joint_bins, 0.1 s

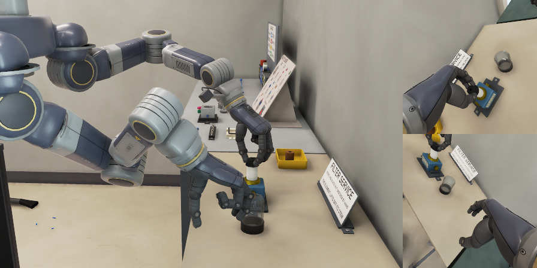R joints -44 56 70 121 -26 -113 -66, 442 -200 123, 1 1 -100, 93 38 1, 66, tips 15 6 124, 24 87 125, 6 88 125, -10 40 66, -22 39 60. L joints 43 97 -98 95 82 -47 24, 545 112 121, -1 0 -100, -84 55 1, 16, tips 16 -32 124, 24 -63 125, 6 -63 125, -9 -41 57, -21 -40 52. Torso joints 576. Base. Camera 401 -905 491, 2 96 -28, 100 -2 -1

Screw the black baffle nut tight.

128 128 128 128 128 128 128 177 128 128 128 128 128 128 128 128 128 128 128 128 128 128 128 128 116 140 117 148 116 76 3 128 128 128 128 128 128 128 128 128 127 127 128 128 128 128 128 128 128 128
